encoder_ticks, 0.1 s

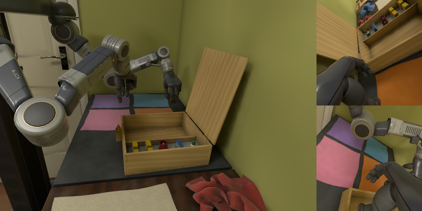R joints 22 58 -67 102 74 -82 -20, 389 39 191, -1 -1 -100, 3 100 -1, 56, tips 15 11 124, 24 82 125, 7 82 125, -10 41 66, -21 39 59. L joints 15 46 -2 67 36 -98 -67, 587 227 125, 4 3 -100, -47 88 1, 56, tips 14 -11 125, 24 -82 125, 6 -82 126, -10 -40 66, -22 -39 60. Torso joints 564. Base. Camera 579 -656 469, -5 91 -40, 100 8 5
2302,2712,1290,3206,2889,1117,1815,56,15,11,124,24,82,125,7,82,125,-10,41,66,-21,39,59,2223,2568,2031,2812,2460,935,1285,56,14,-11,125,24,-82,125,6,-82,126,-10,-40,66,-22,-39,60,564,0,0,2048

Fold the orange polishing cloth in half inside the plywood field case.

2204,2729,1299,3117,2891,1149,1779,56,15,11,124,24,82,125,7,82,125,-10,41,66,-22,39,59,2240,2596,2028,2749,2475,926,1227,56,15,-11,125,24,-82,125,6,-83,125,-10,-40,66,-21,-39,60,564,0,0,2048
